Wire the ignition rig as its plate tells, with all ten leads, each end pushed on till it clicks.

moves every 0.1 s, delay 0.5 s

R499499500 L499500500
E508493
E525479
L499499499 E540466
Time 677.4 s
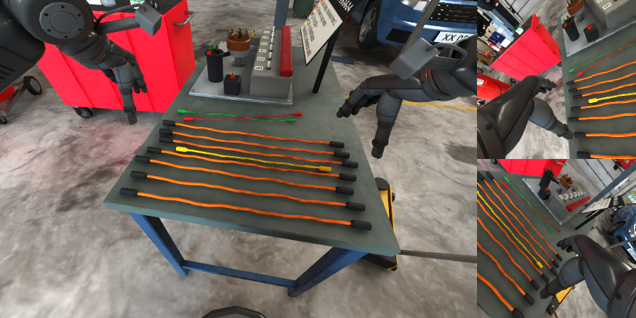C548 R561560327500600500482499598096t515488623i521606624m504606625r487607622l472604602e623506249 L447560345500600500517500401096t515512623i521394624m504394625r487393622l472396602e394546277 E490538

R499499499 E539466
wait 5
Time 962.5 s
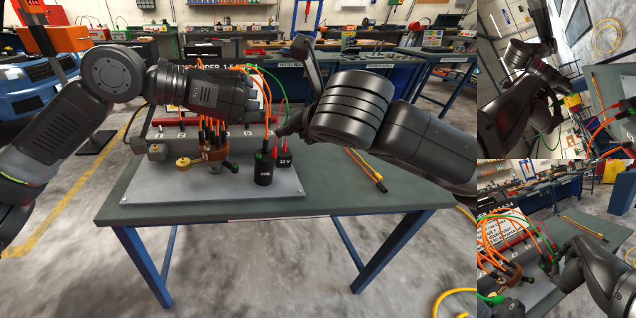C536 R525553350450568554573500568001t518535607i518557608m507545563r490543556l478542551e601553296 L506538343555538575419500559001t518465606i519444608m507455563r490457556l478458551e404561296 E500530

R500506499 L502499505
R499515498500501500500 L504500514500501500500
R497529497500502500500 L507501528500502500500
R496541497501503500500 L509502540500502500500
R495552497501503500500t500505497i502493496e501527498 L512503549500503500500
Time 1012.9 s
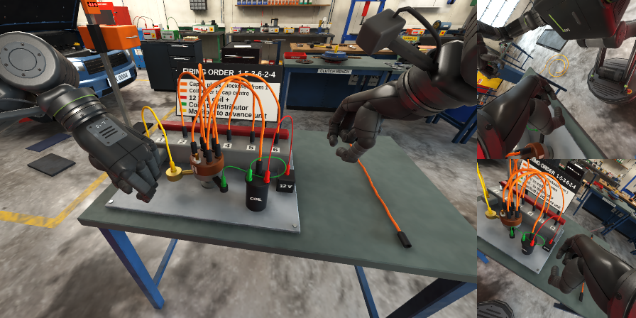C536 R543549323478597500502500600008t518531606i518563608m506543574r490540566l479539559e624536277 L457564311504600508412500547007t518469606i518437608m506457574r490460566l478461560e385546275 E500530

B506427537
B505429536
B505430536
B505435534
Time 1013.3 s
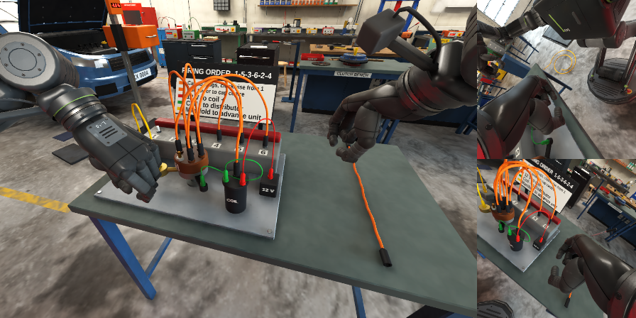C536 R543549323478597500502500600008t518531606i518563608m506543574r490540566l479539559e624536277 L457564311504600508412500547007t518469606i518437608m506457574r490460566l478461560e385547275 E500530

B504437532
L498500500 B504441530
B504443528
B504448526
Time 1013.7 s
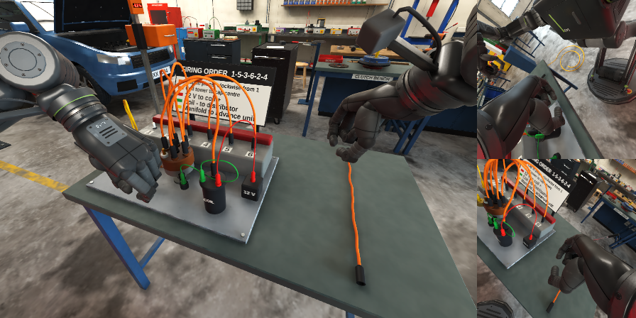C536 R543549323478597500502500600008t518531606i518563608m506543574r490540566l479539559e624536277 L457564311504600507412500547007t518469606i518437608m506457574r490460566l478461560e385546275 E500530

B503453524
B502459522
B502463519
B502468516
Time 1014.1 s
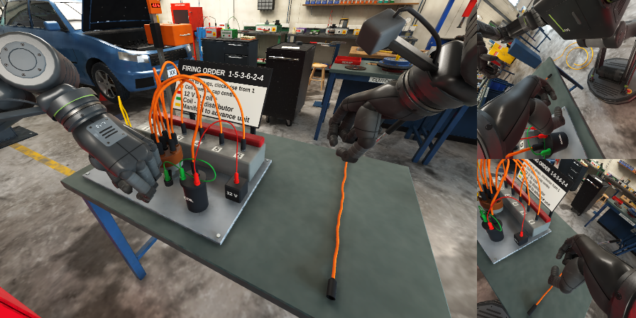C536 R543549323477597500502500600008t518531606i518563608m506543574r490540566l479539559e623536276 L457564311504600508412500547007t518469606i518437608m506457574r490460566l478461560e384547276 E500530

B502474513
B501480510
B500487506
B500493504
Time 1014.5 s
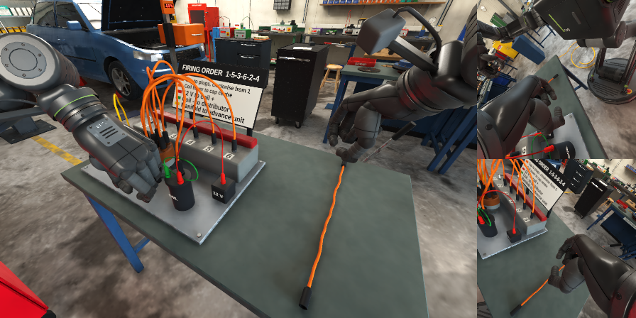C536 R542549323477597500502500600008t518531606i518563608m506543574r490540566l479539559e622536276 L457564311504600507412500547007t518469606i518437608m506457574r490460566l478461560e383547276 E500530

hold
hold
hold
hold
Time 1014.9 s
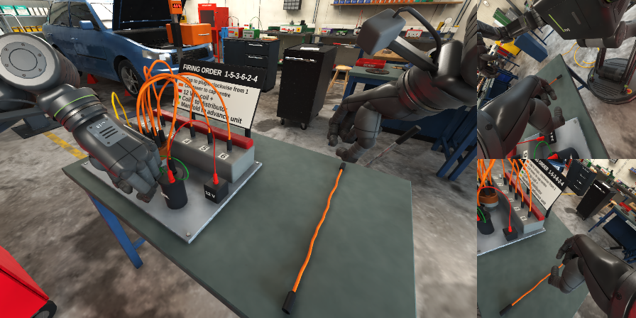C536 R542549323477597500502500600008t518531606i518563608m506543574r490540566l479539559e621536275 L457564311504600507412500547007t518469606i518437608m506457574r490460566l478461560e382547276 E500530

hold
hold
hold
hold
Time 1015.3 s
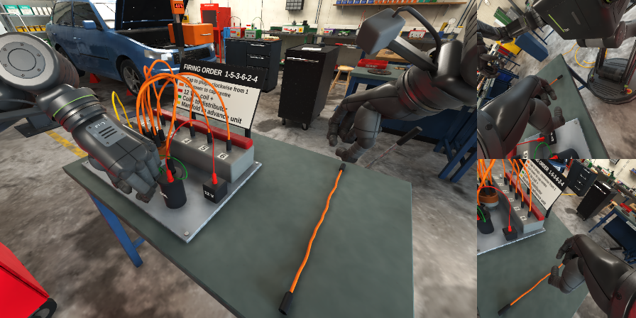C536 R543549323478597500502500600008t518531606i518563608m506543574r490540566l479539559e621536275 L457564311504600507412500547007t518469606i518437608m506457574r490460566l478461560e382547277 E500530

R503502504500498498500 L505502498499500501500
R508507510501496496500 L513505498498500501500
R515514519502492493500 L525510497496501502500
R521520527503488490500 L534515496494502503500
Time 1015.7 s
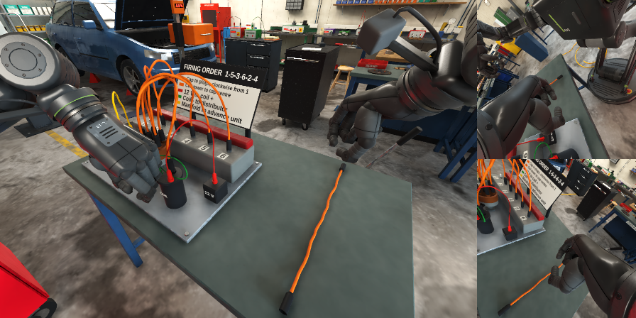C536 R543549323478597500502500600008t518531606i518563608m506543574r490540566l479539559e621536275 L457564311504600507412500547007t518469606i518437608m506457574r490460566l478461560e382547276 E500530

R527526534503485488500 L543519495493502505500
R530529538503484486500 L548521495492502505500e533500529
R531530540504483485500 L550522494492502505500e537501529
R530530539505483485500 L549522493492502504500e540504528
R531531540505482485500 L550523493492502504500e544507527
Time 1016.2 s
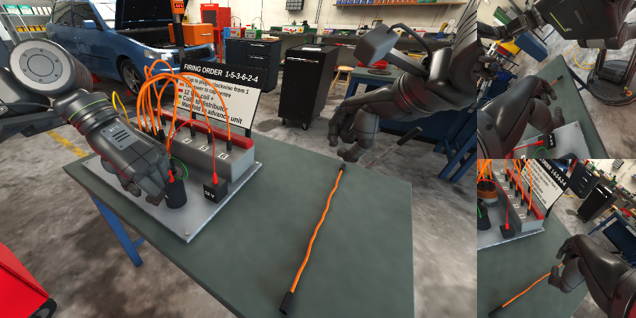C536 R547553329485599500494499600008t518531606i518563608m506543574r490540566l479539559e622540275 L464567310502600503412500547007t518469606i518437608m506457574r490460566l478461560e388547282 E500530

R530530540506482485500 L549522494492502505500e546507524
R530530540508482485500 L550523494492502505500e550508522
R530531539510483487500 L548523494492501505500e550510518
R531530540511483488500 L548522494492501505500e553511515
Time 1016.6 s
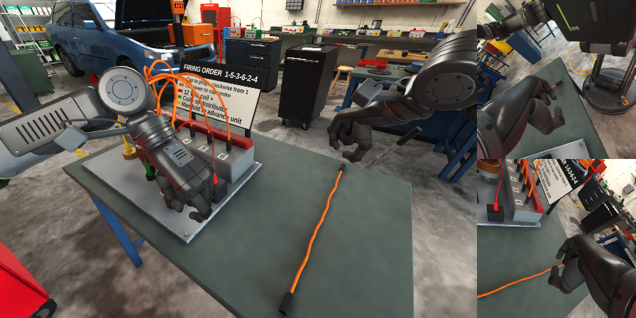C536 R559565346504600503470498595008t518531606i518563608m506543574r490540566l479539559e623546275 L483576308495600492413500550007t518469606i518437608m506457574r490460566l478461560e402548295 E500530

R531530540511482488500 L548522494492502505500e555512511
R530531540512482488500 L547523493492502504500e557514508
R530531540512482488500 L545523493493502504500e554514503
R527532537511484489500 L536525492494501503500e544516500
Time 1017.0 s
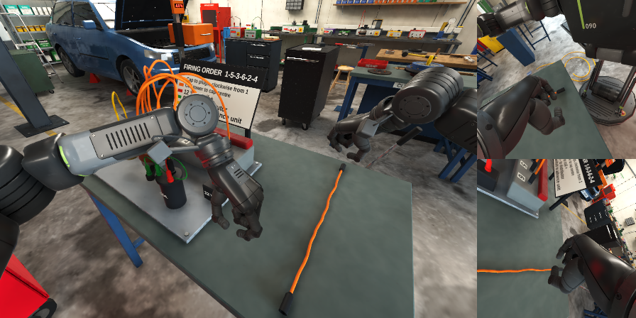C536 R573578363522596515447499585008t518531606i518563608m506543574r490540566l479539559e622551276 L503586305487597480415500553007t518469606i518437608m506457574r490460566l478461560e422551304 E500530

R524531533509487491500 L525526491495501502500
R518531526507491495500 L510527490
R513530520505495498500 L500527489499500499500
R509529514503498500500 L494526489499500498500
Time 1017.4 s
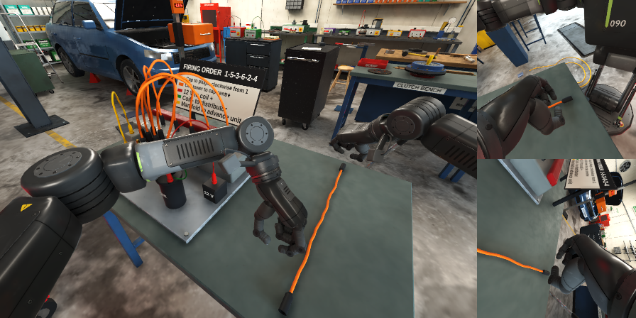C536 R586591380531588536428498569008t518531606i518563608m506543574r490540566l479539559e621558278 L523595303479593468416500555007t518469606i518437608m506457574r490460566l478461560e444556307 E500530

R506527511502499501500 L493524490
R504520507 L493518492e494510499
R503513504 L495512494500500499500e496505499
R501505501 L497505496
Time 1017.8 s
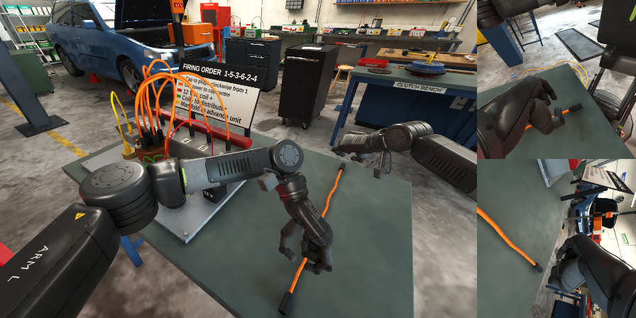C536 R595604394533580550417499556008t518531606i518563608m506543574r490540566l479539559e615565282 L531606299476590463417501556007t518469606i518437608m506457574r490460566l478461560e451564306 E500530

L499501498
hold
hold
hold
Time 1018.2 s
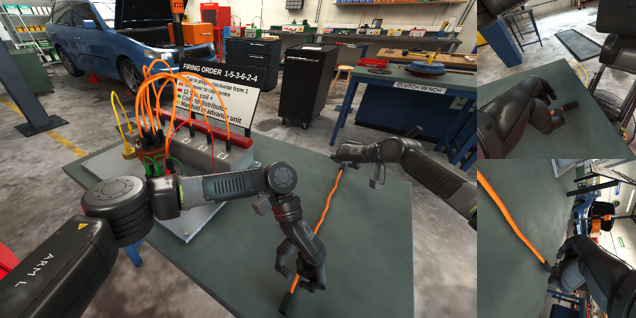C536 R598615399532579553416497555008t518531606i518563608m506543574r490540566l479539559e612570285 L529616295477590462417503556007t518469606i518437608m506457574r490460566l478461560e448569306 E500530

hold
hold
R498496499 L498499499
hold
R498497499
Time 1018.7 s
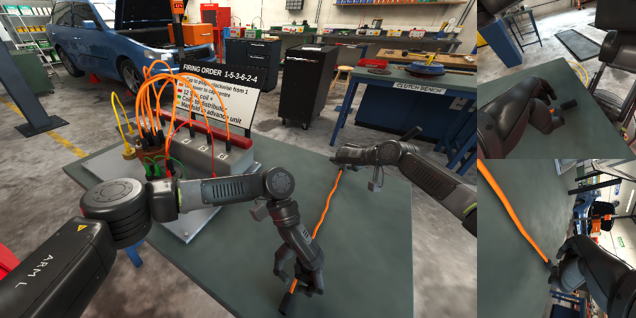C536 R599616399532579553416497555008t518531606i518563608m506543574r490540566l479539559e612571285 L529617295478590462417503556007t518469606i518437608m506457574r490460566l478461560e448569306 E500530

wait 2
R498504498501500500500 L500503499
R498509497 L500509499
R498515497 L500514499
R499515498t500502500i500497500e498505501 L499516499t500498500i500503500
R498514498t500505500i500495500 L499514499500500500500t499496500i500505500
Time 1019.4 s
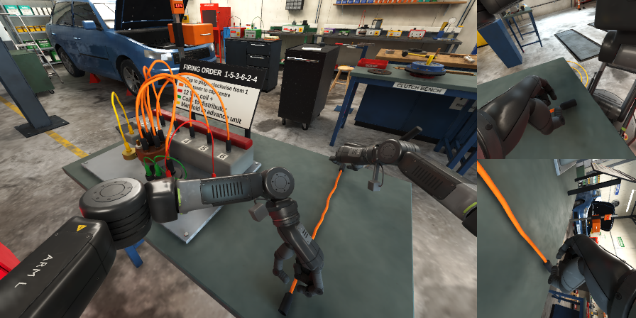C536 R598616399532579553416497555008t518531606i518563608m506543574r490540566l479539559e612571286 L529617295478590462417503556007t518469606i518437608m506457574r490460566l478461560e448569306 E500530

R499510499 L499511499t500496500
Ri501495500 L500506499t500497500i501505500
R499502498i500495500 Lt500498500i501505500
Rt500501500 L499500499i501505500
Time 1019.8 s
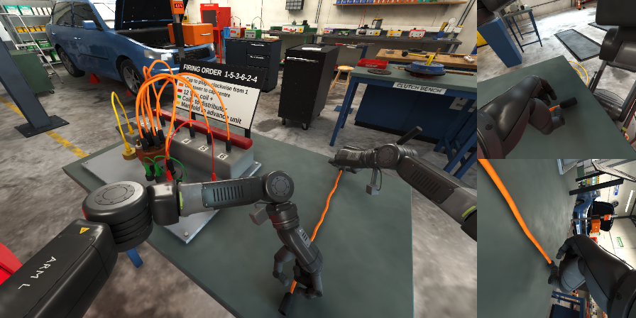C536 R598621399531579553416496555007t518531606i518563608m506543574r490540566l479539559e611573285 L529621295478590462417504556007t518469606i518437608m506457574r490460566l478461560e449572305 E500530

Rt501502500i501495500 Lt499498500i500505500
R500502498t501503500i501495500 Lt499497500i500505499
Rt500504500i501495499 Lt500499500i500501500
Ri500497499 Lt501491495i502510494m500500498r500500499l501500499
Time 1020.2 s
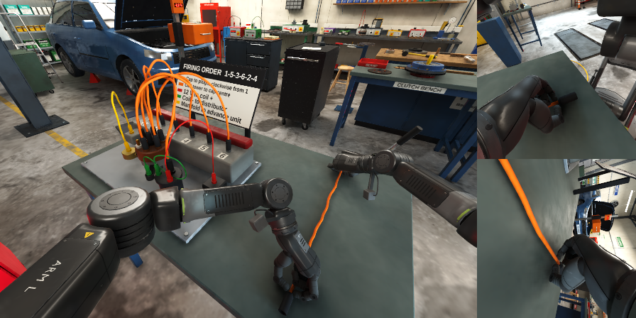C536 R598624399531578554416496555000t517536606i518558608m507543574r490540566l479539559e611574285 L529625295478590462417503556000t518465606i519442608m506457574r490460566l478461560e449574305 E500530

Rt501505497i501493496 Lt502481487i504519486m500500497r500500497l501500497
Rt502515490i503484489m500500497r500501498l500500498 Lt503474481i506525479m500500497
Rt504524482i506476481r500500497 Lt503478485i505521484m500500497r500500497l501500497
Rt504526481i506475480m500500497r500500497l501500497 Lt502482489i504518488m500500497r500500497l501500497
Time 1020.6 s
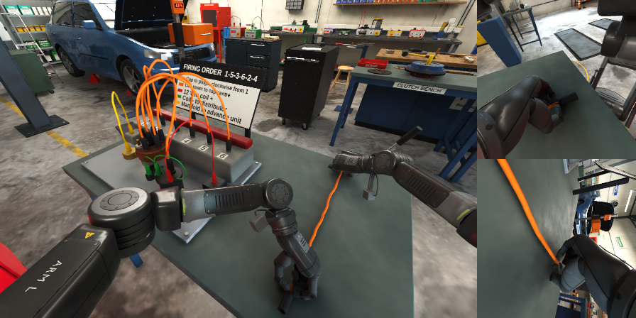C536 R598623399531578554416496555000t518536607i519555609m507543574r490540566l479539559e611574285 L530625295478590462417504556000t518464607i519445609m506457574r490460566l478461560e449574305 E500530

Rt504525481m500500497r500500497 Lt501487492i503514491m500500497
Rm500500497r500500497l501500498 Lt501488493i503513492m500500497r500500497l500500498
R499500498499500500500m500500497r500500497l500500498 L499498499t501487492i503514491m500500497r500500497l500500498
R499498498498500501500m500500497r500500497l500500498 L499496499502500499500t501486492i503515491m500500497l500500498
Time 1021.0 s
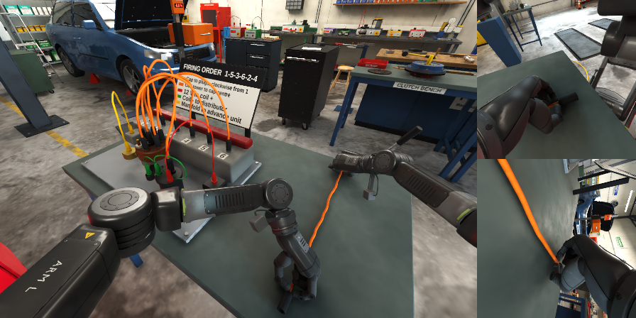C536 R598624399531578554417496555000t518537606i519555608m507543572r490540565l479540558e611574285 L529625295478590462417503556000t518463605i519446608m507457571r490460563l479460557e449574305 E500530

R498494498495500503500m500500497l500500498 L499491499505500497500t501487493i503513492m500500497r500499497l500499498
R497488497491500506500m500500497r500501497l500501498 L499486499509500494500m500500497l500499498e486486503
R495481494486500509500t504523483i506476482m500500497l500501498 L498481498515499490500t501488493m500499498
R492477490481499512500t503520487i505479486m500500497r500501498l500501498 L497477496521499487500r499499499l500499499
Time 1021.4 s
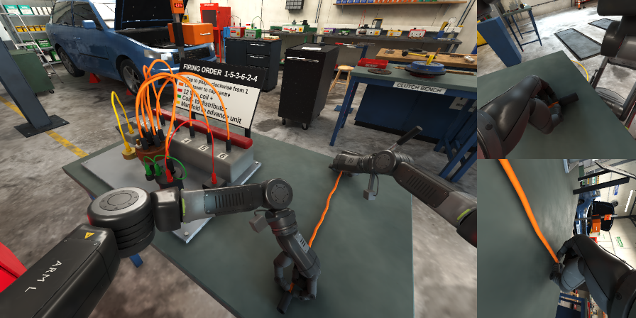C536 R598624399531578554417496555000t518538606i519555607m507543569r490540561l479540556e611574285 L529625295478590462417503556000t518463606i519446608m507456568r490460560l479460554e449574305 E500530

R489475487478499513500t502516490i504482489m500500497r499501498l500501498 L497474496523499486500m500499499
R488475485479500513500t502515491i504484490m500501498 L496473496523499486500r499498499
R488476484480501512500t501513492i503485491m500502499r499501499l500501499 L497473496522499486500
R487471480480503513500t501512493i503486492r500502499 L497464495523499486500t501487493e475469497
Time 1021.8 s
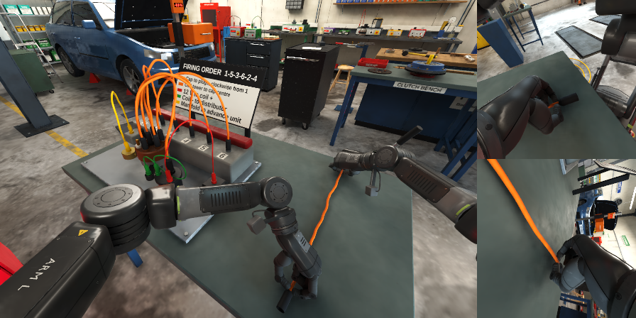C536 R597621398527585546417496555000t518538606i519555608m507543565r491540558l479540553e608571288 L529622295483594470417503556000t518463606i519446608m507456564r491459557l479459552e443569306 E500530

R483464475480506514500t501514492i503485491m500501501r500502500 L496454493524499485500e474463494
R481457471481509514500i503484490 L494445492525498484500
R481454468482510513500t501513493i503486492 L494443491524498484500
R481455467484510514500t502514492i503485491 L490446495522497486500
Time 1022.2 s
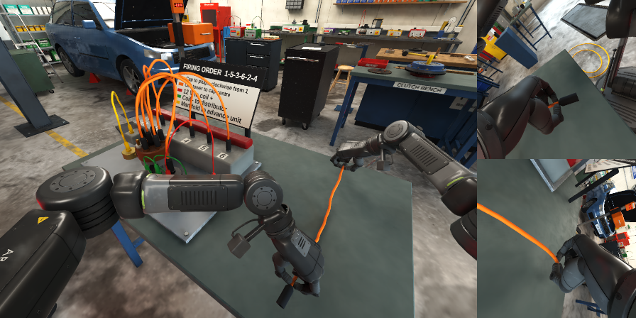C536 R594613392510598518417498556000t518537606i519555608m507544562r490541556l478541551e598563297 L529612295502600502417501555000t518463606i519446608m507455563r490458556l478459551e431560306 E500530

R480455469485511515500t502517489i504483488 L484451501519497488500
R478456471486513515500t503520487i505481486e527493481 L472460509515497491500
R476456474487515514500i505480486 L461467516511496494500e454490475
R472460478490519512500 L453472520508496496500t501485492i503515491
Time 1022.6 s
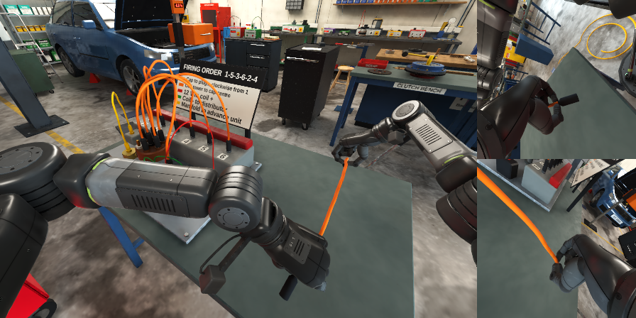C536 R587599382491599492423499564000t518537606i519555608m507545562r490543556l478542550e600557296 L529593294523591536416500554000t518463606i519446608m507455563r490457556l478458551e421545303 E500530

R468462483493524511500t502517490i504483489 L450474523506496497500t502482489i504517488
R465468487494529509500t501513493i503486492r500500499 L448478524505495498500t501485491i503515490
R463469491496532508500 L448479525505495498500t502482489i504517488
R461470492498533507500t501514492i503485491 L447478525505495498500t502480487i504520486
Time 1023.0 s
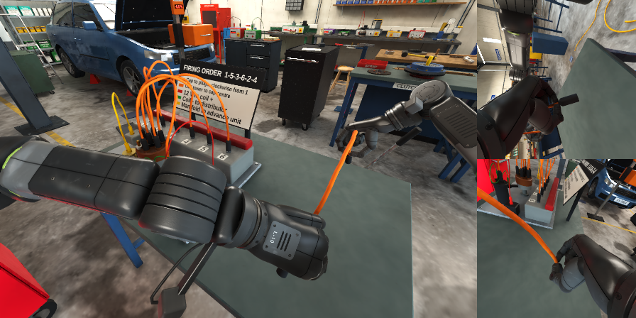C536 R577580369469592475435499576000t518537606i519554608m507545562r490543556l478542550e611554288 L521573297533574558413500550000t518463606i519446608m507455563r490457556l478458551e405539295 E500530

R460470492499534507500i503486491 L447478525505496498500t502479487i504520485
R459470492499534508500r500500501 L447477525506496498500t502483490i504516489m500499499r500499499l500499499
R460470493500534508500t502517489i504483488 L447478525506495498500t502482489i504517488e478508465
R460471493501533507500t502520487i504480486e486474513 L448478525505495498500i504518488e482507468
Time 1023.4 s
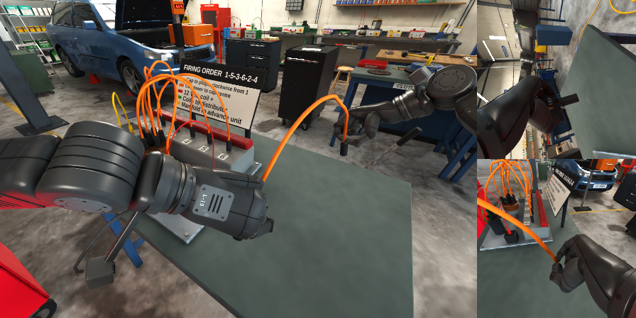C536 R564566363448584482466500594000t518537607i519554608m507545562r490543555l478542550e621552278 L500563307532567567410499544000t518463606i519446608m507455563r490457556l478458551e386541280 E500530

R460470493502534507500t503522484i505479483e477470520 L447477525505495498500t501486492i503514491e485506471
R460469493503534507500t504525482i506477481e468467525 L448477524505496499500t501487493i503513492
R460470492504535506500t504527480i506475479 L448478525506495499500m500501501
R460469492505534506500 L448477525506495498500r500500501
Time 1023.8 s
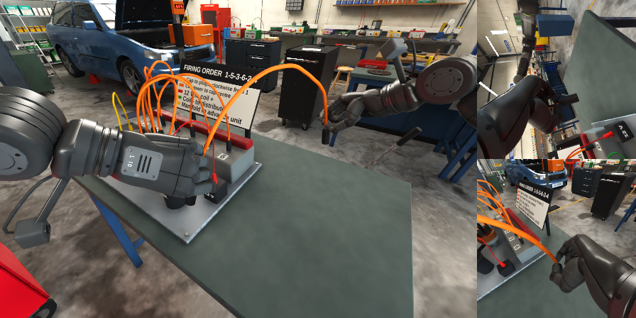C536 R548554361437578508513499599000t518537607i519554608m507545562r490543556l478542550e622545276 L479554318530561574408499539000t518463606i519446608m507455562r490457555l478458551e374546264 E500530

R461471493505533505500 L449478525506495498500l500501501
R466475494504529504500t504526480 L451478524505495498500t501487493
R473480495503523503500 L455480521505496498500
R484486496503516503500t503524483i505477482r500500499 L464483517504497499500l501500500
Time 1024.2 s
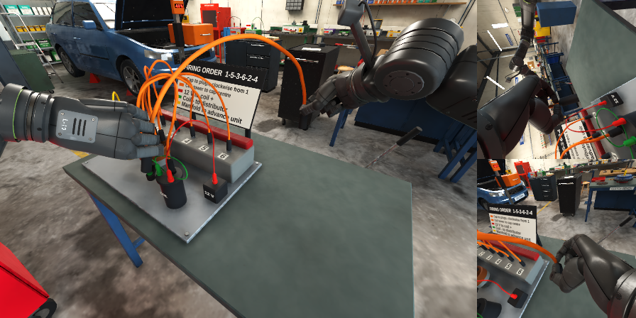C536 R532542359442571540556500583000t518537606i519554608m507545562r490543556l478542550e609532286 L457545328527555579405499533000t518463606i519446608m507454562r490457555l478457550e369549254 E500530

R493492497502509502500t503520487i505480486m500500499r499501498l500501499e479489502 L476487512503497499500
R499497498t502516490i504483489m500501498 L489492506502498500500
Rt502513492i503486491m500500499
Rt501513492l500499501
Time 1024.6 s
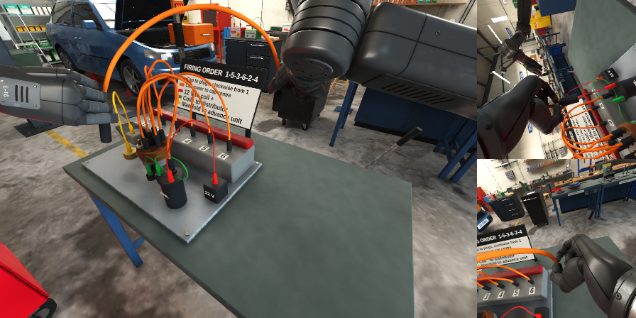C536 R518531358461564566586499552000t518537606i519554608m507545562r490543556l478542550e586519295 L436536339523548585403500526000t518463606i519446608m507455563r490457556l478458551e369550250 E500530

Rm500499501r500500501
hold
Rm500500501
hold
